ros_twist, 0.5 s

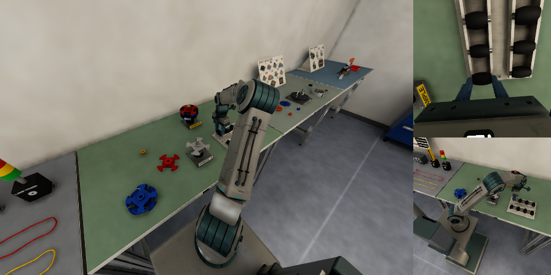R 477 -372 60, 1 0 -100, -100 1 -1, 43. Base. Camera -10 100 633, 58 -44 -69, -60 -80 0

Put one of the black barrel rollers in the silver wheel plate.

twist: {linear: {x: -0.026, y: 0.159, z: 0.146}, angular: {x: 0.00, y: 0.00, z: 0.00}}
gripper: {position: 0.030}
cmd_vel: {linear: {x: 0.000, y: 0.000}, angular: {z: 0.000}}
